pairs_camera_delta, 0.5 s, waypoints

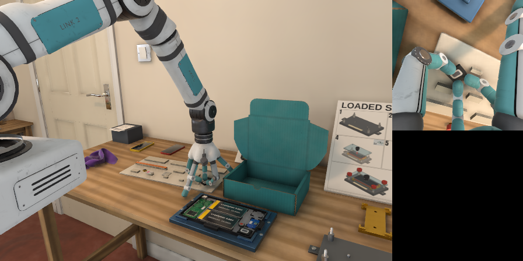R 31 178 958, 4 96 28, -57 -21 80, 22, tips 0 -18 133, 104 -34 137, 11 15 133, -11 15 133, -107 -35 134. Base. Camera 442, -4 -96 -27

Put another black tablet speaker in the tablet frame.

position x=-12 y=-42 z=-33 grip=-15 thumb thumb_x=+0 thumb_y=+2 thumb_z=-1 index index_x=+4 index_y=-1 index_z=-4 middle middle_x=-1 middle_y=-2 middle_z=-1 ring ring_x=+0 ring_y=-1 ring_z=-1 little little_x=-1 little_y=+0 little_z=-1 | base forward=+0 left=+0 turn_left=+0.0
